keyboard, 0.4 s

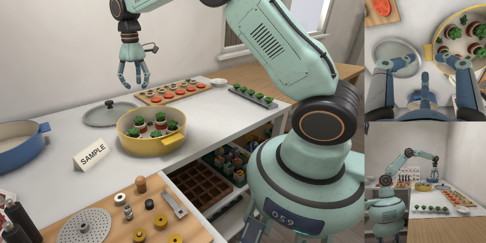R -184 231 732, -1 100 1, -2 1 -100, 48, tips 0 -32 146, 28 16 147, -28 16 147. Base. Camera 395, -2 48 88, 100 4 0

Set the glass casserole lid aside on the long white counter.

> a21 f4 w9 e15 j2
